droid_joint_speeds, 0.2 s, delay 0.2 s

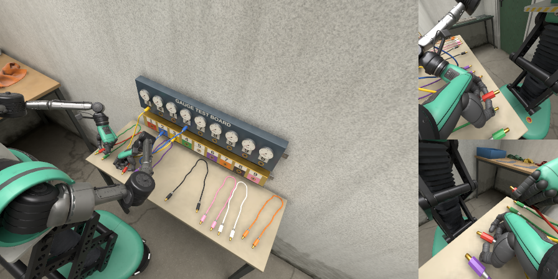R joints 52 23 -72 66 99 -88 -67, 353 -63 -4, -44 -18 -88, -37 93 0, 15, tips 18 26 106, 17 68 107, 6 44 74, -10 40 67, -21 39 60. L joints 58 36 -76 86 108 -78 -51, 351 63 66, -46 8 -89, 16 99 0, 3, tips 18 -35 105, 18 -60 106, 6 -46 62, -11 -43 55, -22 -42 50. Torso joints 319. Base. Camera 48 -645 967, 58 26 -77, 50 -86 8

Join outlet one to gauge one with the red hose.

[0.00, 0.02, 0.00, 0.03, 0.00, 0.00, 0.02, 0.95, 0.004, 0.040, -0.002, 0.006, -0.040, -0.001, 0.000, 0.000, 0.000, 0.000, 0.000, 0.000, 0.000, 0.000, 0.000, 0.00, 0.00, 0.00, 0.01, 0.00, 0.00, 0.00, 1.00, 0.000, 0.000, 0.000, 0.000, 0.000, 0.000, 0.000, 0.000, 0.000, 0.000, 0.000, 0.000, 0.000, 0.000, 0.000, 0.000, 0.000, 0.000, 0.00]
